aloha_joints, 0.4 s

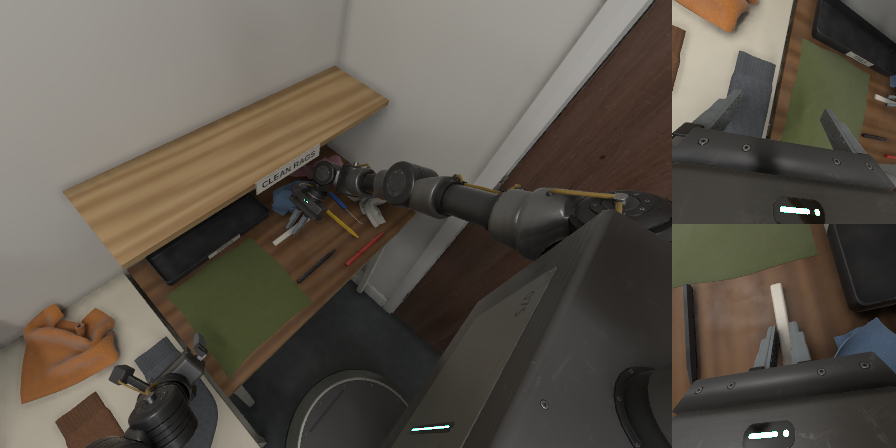R joints 50 9 39 6 -33 -69 -90, 621 -220 17, 2 64 -77, 100 -1 3, 17. L joints 23 46 -49 116 -40 -53 107, 493 232 120, 58 -21 -79, 0 -97 26, 110. Torso joints 865. Camera 224 172 868, 30 -49 -82, -73 -67 13
[0.406, 0.799, -0.847, 2.025, -0.694, -0.923, 1.871, 1.00, 0.870, 0.157, 0.680, 0.110, -0.572, -1.198, -1.569, 0.15, 0.865]

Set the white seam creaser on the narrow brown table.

[0.405, 0.799, -0.847, 2.024, -0.693, -0.922, 1.870, 1.00, 0.766, 0.247, 0.069, 0.368, -1.219, -0.669, -0.664, 0.07, 0.865]
